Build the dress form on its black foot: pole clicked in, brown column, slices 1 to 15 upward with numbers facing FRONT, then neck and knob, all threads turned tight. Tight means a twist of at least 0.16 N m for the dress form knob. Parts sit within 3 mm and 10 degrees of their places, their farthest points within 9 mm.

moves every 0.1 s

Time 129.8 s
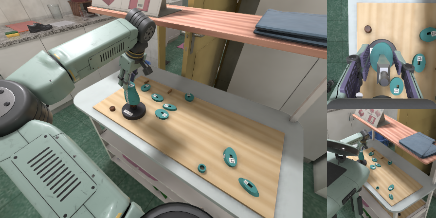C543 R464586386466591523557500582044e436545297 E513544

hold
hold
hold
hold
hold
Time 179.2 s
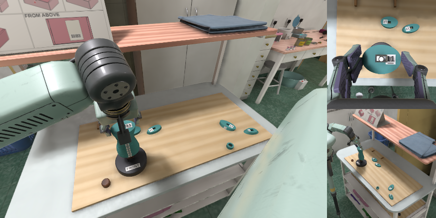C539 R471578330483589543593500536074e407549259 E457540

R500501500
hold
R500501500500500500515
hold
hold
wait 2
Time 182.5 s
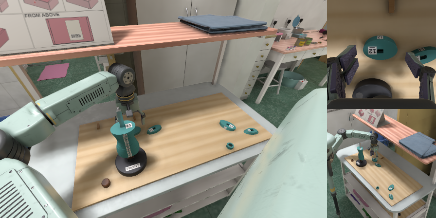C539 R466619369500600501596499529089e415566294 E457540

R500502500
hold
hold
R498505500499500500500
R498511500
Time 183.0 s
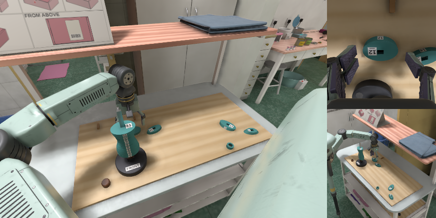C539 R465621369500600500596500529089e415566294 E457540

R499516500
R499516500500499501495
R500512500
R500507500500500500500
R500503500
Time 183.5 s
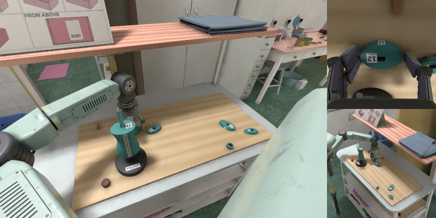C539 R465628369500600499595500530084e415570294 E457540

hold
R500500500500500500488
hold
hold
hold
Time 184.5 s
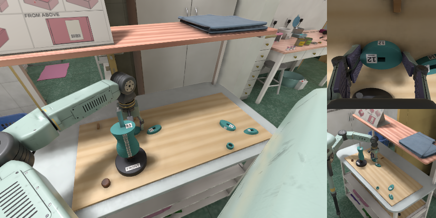C539 R465628369500600499595500530075e415569294 E457540

R506481496499495499500
R513480491498491499500
R525476484499488499500
R536472478500485499500
R542469477501482499500
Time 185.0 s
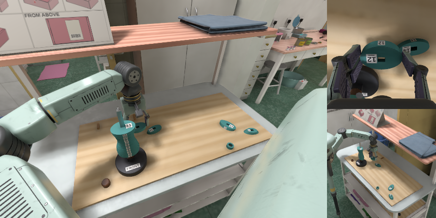C539 R475615363501600499588499547075e417562294 E457540

R542468479501481499500
R540468483500481499500
R537468485499481499500
R534468487499481498500
R529468490500481498500
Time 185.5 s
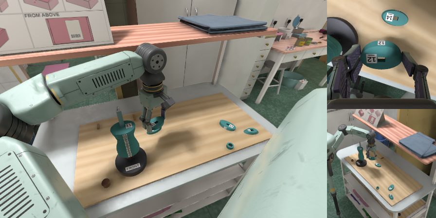C539 R496597354503600500566498575075e424549298 E457540

R523468492500480498500e513481504
R519469494499480498500e510492507
R513469495499481498500e509492504
R507471496499482498500
R501471497499481498500e503488495
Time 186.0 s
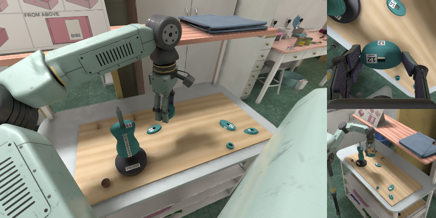C539 R505580350506600501535497594075e429540299 E457540

R495470498499481498500e500495497
R486471499499481499500e496496493
R478472500499481499500
R469473500499481499500
R460474499499481500500
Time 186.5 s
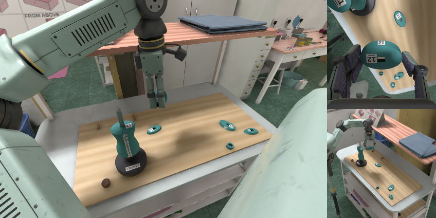C539 R498566350508600502503498600075e427536293 E457540

R453478499499483502500
R450482499499485503500
R452487499499486504500
R459492498498488505500
R474496498498491505500
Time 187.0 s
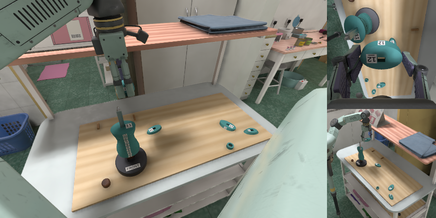C539 R471555349503600501471500596075e422533281 E457540

R489498499499491503500
R497500500500475502500
R500500500500455501500e503492494
R501500500500446500500e500501500
R500501500500444499500e499504503
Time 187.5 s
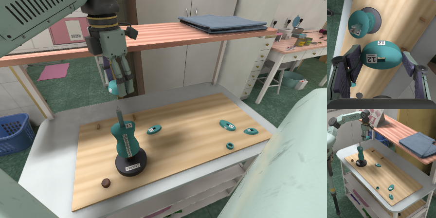C539 R468555348500600501422499563075e423529278 E457540

R500500500500444499500e501498498
R500499500500445500500e501498498
R500500500500451500500e500500500
R500501500500460500500e498503502
R500500500500476500500
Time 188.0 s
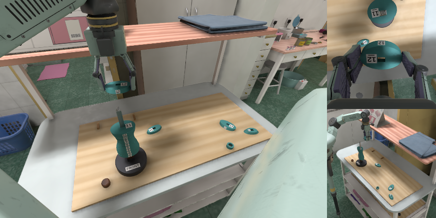C539 R468555348500600501403500475075e423529278 E457540

R501500500500489500500
R500500500
R500500500500499500500
hold
hold
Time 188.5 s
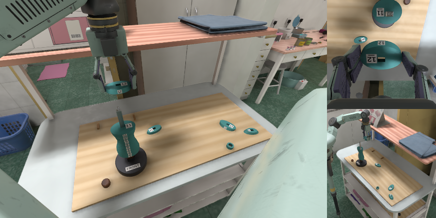C539 R468555348500600501406500465075e423529278 E457540

R501500492
R502500483
R504500471501500500500
R506501463
R506503465
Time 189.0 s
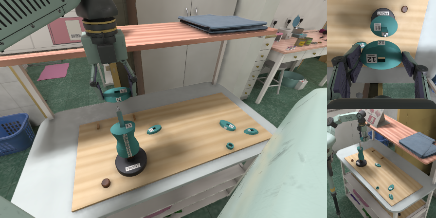C539 R470555337499600502406500465075e420529269 E457540

R505505473500499499500
R503508485
R501509495
R500510500e496507503
R500510501
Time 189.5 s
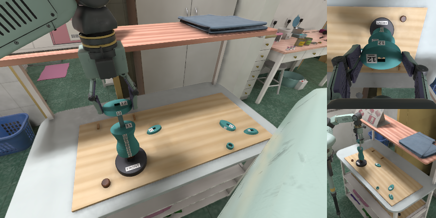C539 R471560330500600502407501464075e417531264 E457540

R500510500
R500511500
R500517500
R500524500
R500528500
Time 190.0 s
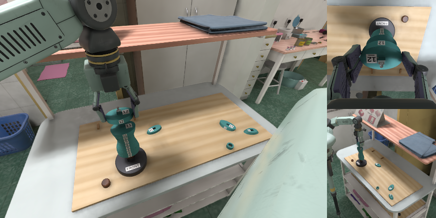C539 R471568330500600502407501464075e414535264 E457540

R500528500
R500521500
R500512500
R500505500
hold
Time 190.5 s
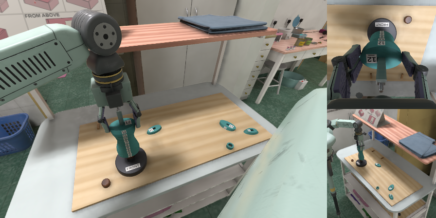C539 R471578330500600502407501464075e412539263 E457540

hold
R500500500
hold
hold
hold
R500500500500500500515
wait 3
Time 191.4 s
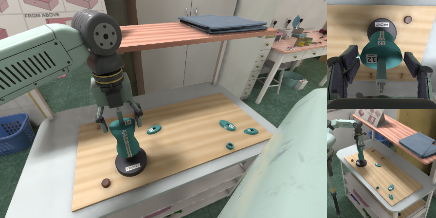C539 R471577330500600502407501464088e412538263 E457540

hold
hold
R500498500
R500491500
R502483501500503500500
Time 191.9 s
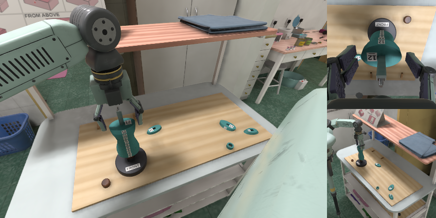C539 R471575330500600502407501464090e413538263 E457540

R505476505500510501500
R509475511500515501500
R514481518501518501500
R518490523502518501504
R520497525503516501500
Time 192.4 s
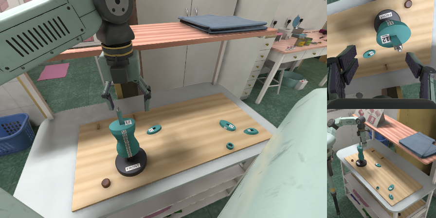C539 R478565338499600504400500493091e418535274 E457540

R519501524503513501500
R513503518503509501500
R507503511502505500500
R503501504501502500500
hold
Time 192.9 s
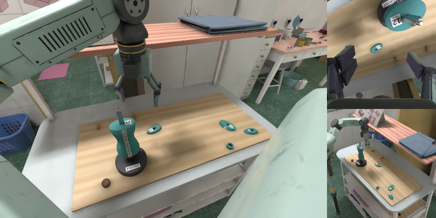C539 R483566345499600507400498505094e421535282 E457540

hold
hold
hold
B496498500
B486492500
B474486500
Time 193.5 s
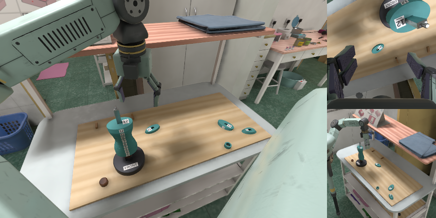C539 R483566345499600507400499505094e420535283 E457540

B464480500
B456475500
B449471500
B446471500
B445470500
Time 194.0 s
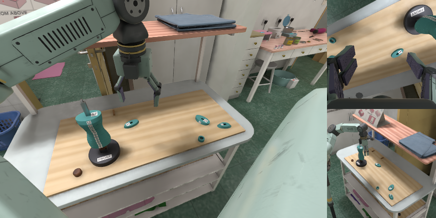C539 R483566345499600507400498505094e418535283 E457540

B446470500
B450472500
B457476500
B467482500
B477487500
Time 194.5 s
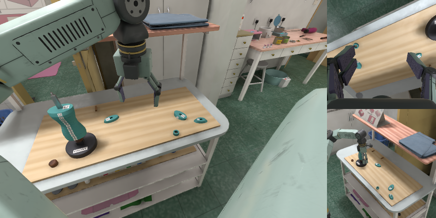C539 R483566345498600507400498505094e421535282 E457540

B487493500
hold
hold
hold
hold
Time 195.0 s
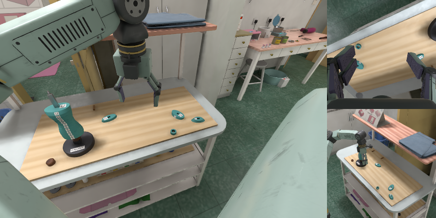C539 R483566345499600507400498505094e421535282 E457540

hold
hold
R504505506500501500500
R509510512500503500500
R516519522499506500500
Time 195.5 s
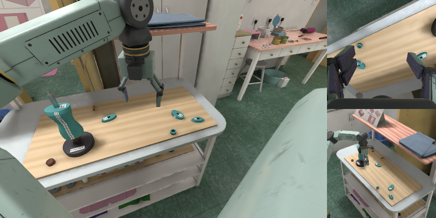C539 R486569349499600507400498508094e422535285 E457540

R521527531499508500500
R525532535499510500500
R526535536500512501500
R526535535500513501500
R526535536500514500500
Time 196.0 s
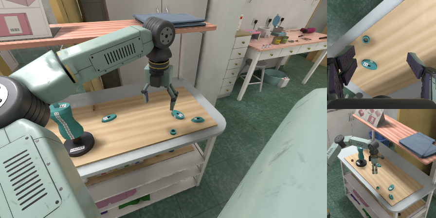C539 R499587368499600504404498529094e432542304 E457540

R526535536500515500500
R526535535500515500500
R526534535500515499500
R526535537500515499500
R526536537499515500500
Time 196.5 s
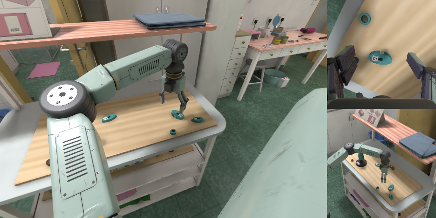C539 R511604385501600503415499552094e447554321 E457540

R524534534499514500500
R518531527499512500500
R512528519500510501500
R507520511500507501500
R503509504
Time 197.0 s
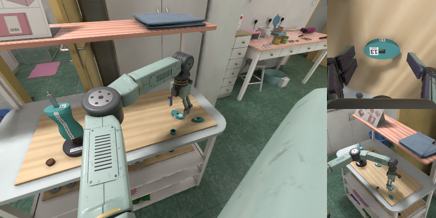C539 R520620398499600499427500568094e462564330 E457540

R500503501
R500501500
R500500500500501499500
hold
R500500500500500500500
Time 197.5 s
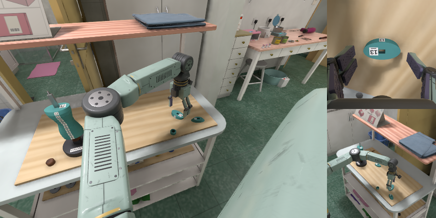C539 R520621398500600499428500569094e462564330 E457540

R500501500
R500506501
R499511501
R499515500
R500515500501500500493
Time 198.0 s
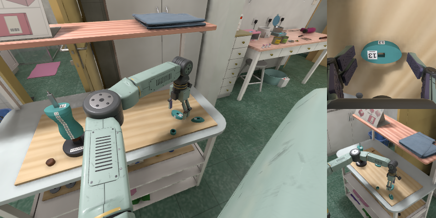C539 R520625398500600500428500569094e461566330 E457540

R500512500
R499507500
hold
R500501500
R500500500500500500488
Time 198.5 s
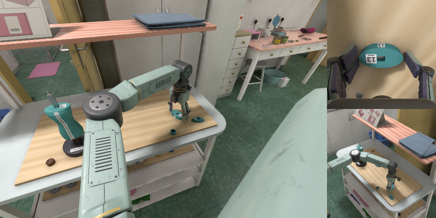C539 R520628398500600500428500569086e461568330 E457540

hold
hold
hold
hold
R501500500500500500495
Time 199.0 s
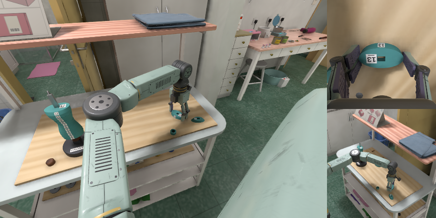C539 R520628398500600500428500569078e461568330 E457540

hold
R500500500
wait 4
R499500500
hold
hold
hold
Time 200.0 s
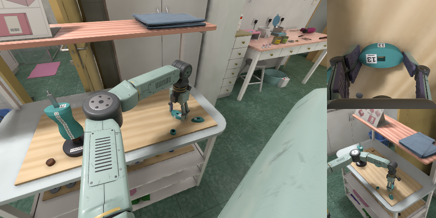C539 R520628398500600500428500569078e460568330 E457540

R500493500
R499484499
R490473496499498500500
R480465491499496499500
R470464486498494499500
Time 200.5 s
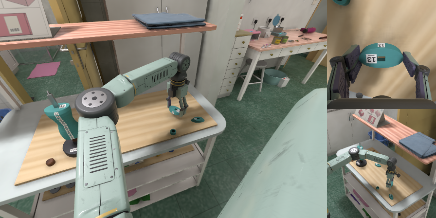C539 R515618396500600500426500567078e457562327 E457540

R463467483497493500500
R460470481496491500500
R458471480496490500500e472488481
R458472480496489501500e473489479
R459472480497488501500
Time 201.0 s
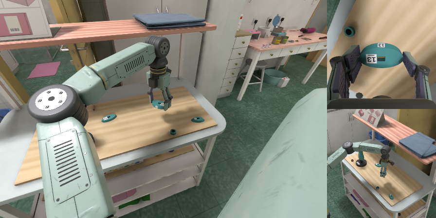C539 R494601386501600495415504553078e441555317 E457540

R459472480498487500500
R458471480498486500500
R460472480498486500500
R460471479499485500500
R459471479500484500500
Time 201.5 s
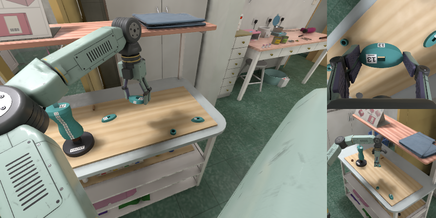C539 R472585375503600493405505529078e428547302 E457540

R460472479500484500500
R460471479500483500500
R461471480501484501500
R460472479502484502500
R460474479502484502500
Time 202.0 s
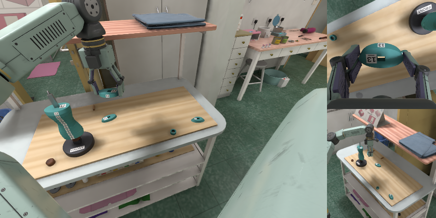C539 R450570363504600497400504499078e420539284 E457540

R459475479502484502500
R458476479502484502500
R457478479501486502500
R458482479501488503500
R464488483500490502500
